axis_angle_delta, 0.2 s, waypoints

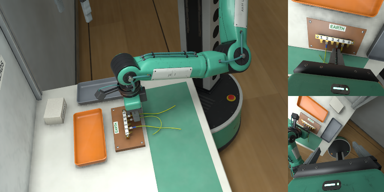R 576 -23 328, 0 0 -100, 0 -100 0, 110. L 637 214 37, 0 1 -100, -71 -71 0, 3. Camera 1160 775 912, -50 -49 -72, -59 79 -13

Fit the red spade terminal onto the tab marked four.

right position: 0.1 -0.1 0.0; rotation: 0.84 -0.20 -0.50 0.1
left position: 0.4 -0.5 0.1; rotation: -0.67 -0.36 -0.65 0.2; gripper: 0.0
